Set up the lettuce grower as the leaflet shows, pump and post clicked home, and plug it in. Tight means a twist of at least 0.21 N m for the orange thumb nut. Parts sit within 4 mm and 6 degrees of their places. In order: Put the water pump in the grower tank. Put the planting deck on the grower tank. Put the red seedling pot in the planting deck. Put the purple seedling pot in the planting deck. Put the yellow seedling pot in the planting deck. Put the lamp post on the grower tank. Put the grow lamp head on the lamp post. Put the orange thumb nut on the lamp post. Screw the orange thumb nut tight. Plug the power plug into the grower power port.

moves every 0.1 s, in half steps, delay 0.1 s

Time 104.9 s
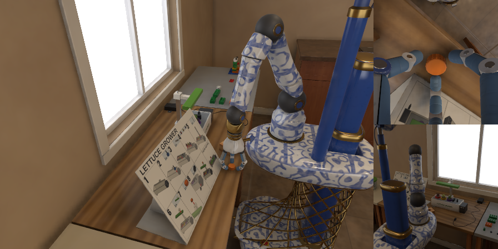C531 R546680469500600500488500401042t500471647i525515647m475514647e572542487

hold
Rt500506500m505497500
Rt500506500i495497500m505497500
Rt500506500i495497500m505497500
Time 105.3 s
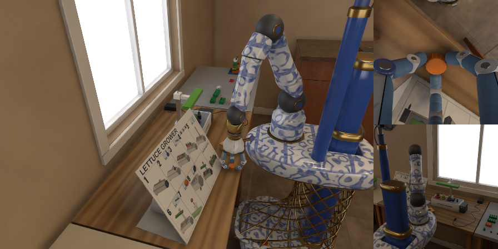C531 R546680469500600500488500401030t500478647i521512647m480511647e572542487

Rt500503500i495497500m503498500
Rt500505497i494496497m508496496
Rt500513493i484491491m518490490
Rt500521489i475486484m526485483
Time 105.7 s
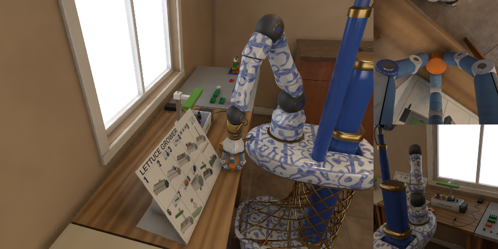C531 R546680469500600500488500401025t500480647i519510647m482510647e572542487

Rt500522489i474485483m527484482
R500498500t500521489i474486483
R500494500m526484482
R499484503500498500500
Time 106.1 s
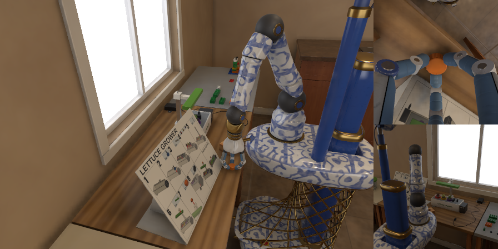C531 R546679469500600500488500401023t500481646i518510646m483510647e572542487

R497468507
R489448521499492503500
R478432541501484506500
R470420555503480510500
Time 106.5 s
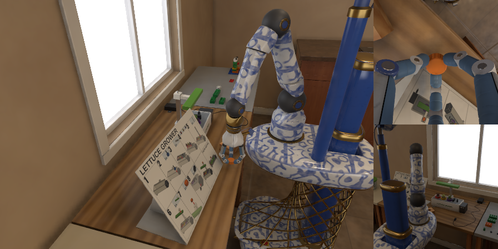C531 R544671472498600500492500400023t500481646i518510646m483510647e579539491

R466418560503478510500
R467418562505476509500
R466416563506476510500
R466416563506476510500
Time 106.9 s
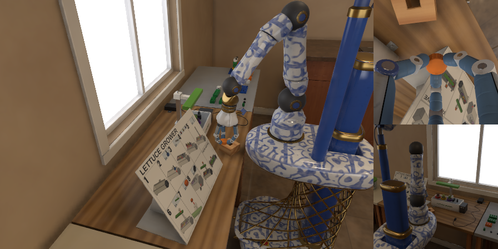C531 R537654485491600502509502400023t500481646i518510646m483510647e596534496

R466416563506476510500
R466418563508478509500
R465418561508478509500
R465418561508478509500
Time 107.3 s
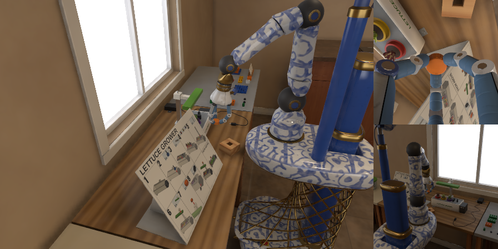C531 R528634499482598504527508404023t500481646i518510646m483510647e610533497

R466418563508476509500
R466424563509476506500
R458430563508478505500
R451440562507478500500
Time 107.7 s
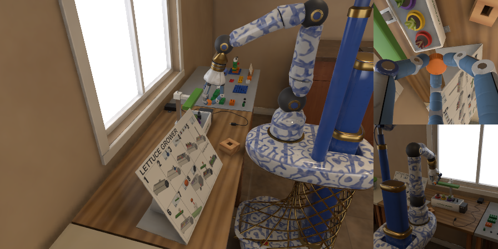C531 R521619511477597505541514410023t500481646i518510646m483510647e613533498

R445452564507478496500
R436464564505478492500
R429476564503478489500
R420486565501478483500
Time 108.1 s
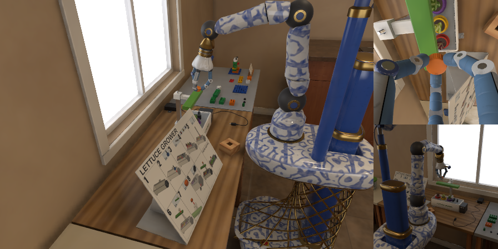C531 R509609524480598504556515418023t500481646i518510646m483510647e601534501

R416496565499476479500
R417504560499478479500
R425504554499482482500
R442504540499486487500e409554527
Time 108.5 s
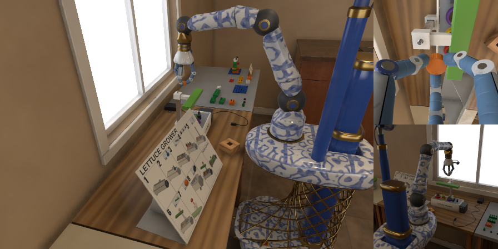C531 R492608537494600501570505429023t500481646i518510646m483510647e575541508

R463504527499490491500
R481502511
R493500504
R498498501500500500500
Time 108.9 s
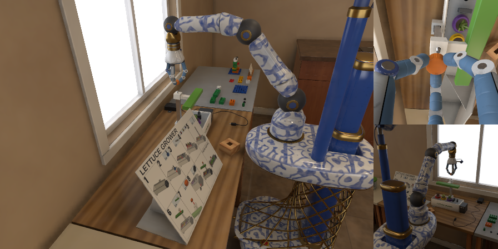C531 R485609542500600500575500434023t500481646i518510646m483510647e561550513

hold
R500500500
R502502499
R502508499
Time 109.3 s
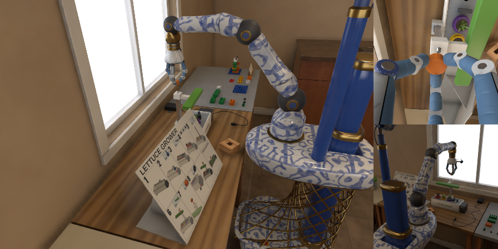C531 R485609542500600500575500434023t500481646i518510646m483510647e560550513

R502516499i474487483m526483482
R506524499
R506528499
R504528500
